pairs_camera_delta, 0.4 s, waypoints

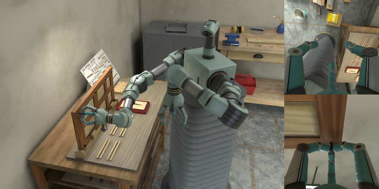R -326 105 1496, -96 -13 24, -24 3 -97, 9, tips 0 -13 132, 11 6 131, -11 6 132. L 141 116 1266, 2 85 53, -94 20 -27, 80, tips 0 48 146, 41 -24 147, -41 -24 147. Base. Camera 2012, -3 -85 -53

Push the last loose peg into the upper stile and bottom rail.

R: position x=-12 y=-1 z=+4 grip=-9 thumb thumb_x=+0 thumb_y=+5 thumb_z=-3 index index_x=-7 index_y=-5 index_z=-6 middle middle_x=+8 middle_y=-5 middle_z=-6 | L: position x=+0 y=+0 z=+0 grip=+1 thumb thumb_x=+0 thumb_y=-1 thumb_z=+0 index index_x=+0 index_y=+0 index_z=+0 middle middle_x=+0 middle_y=+0 middle_z=+0 | base forward=+0 left=+0 turn_left=+0.0
